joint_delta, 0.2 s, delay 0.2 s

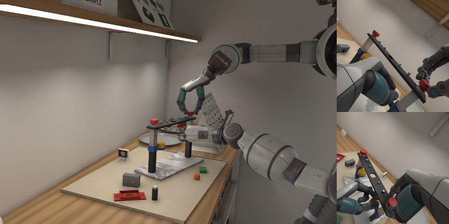R joints 99 29 -96 116 48 -75 79, 619 77 1063, 0 1 -100, 97 26 0, 24, tips 21 36 153, 34 80 154, 9 81 154. L joints 8 32 -22 121 -12 -32 121, 627 124 969, 60 -75 -27, -79 -62 -1, 0, tips 22 -46 153, 24 -71 155, 8 -54 93. Torso joints 544. Base. Camera 303 1468 1327, 28 -94 -19, -95 -30 5

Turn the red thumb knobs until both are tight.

R476412522454510244800483t502511498i499494499m500494499 L500500499499500500500500t500500500i501500500m500500500 B500500500
